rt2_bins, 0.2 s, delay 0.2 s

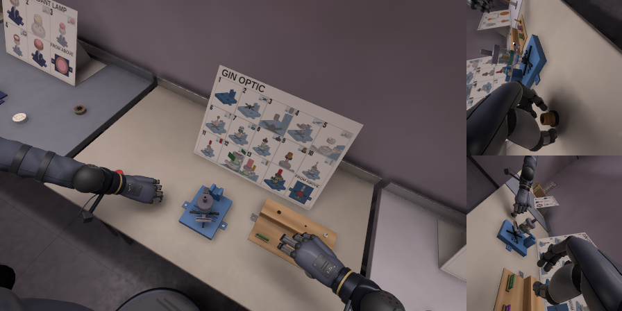R 455 -196 1032, 31 37 -87, 5 91 40, 24, tips 15 27 124, 24 66 126, 6 66 126, -10 40 66, -21 39 60. L 410 248 900, 48 13 -87, -26 97 0, 21, tips 15 -22 125, 16 -72 126, 6 -44 74, -10 -40 66, -21 -39 60. Camera 216 -89 1647, 53 22 -82, 53 -84 12

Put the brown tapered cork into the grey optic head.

0 128 128 128 128 128 128 193 128 128 128 128 128 128 128 128 128 128 128 128 128 128 128 128 128 128 128 128 128 234 128 126 128 128 131 128 128 128 128 128 128 128 128 128 128
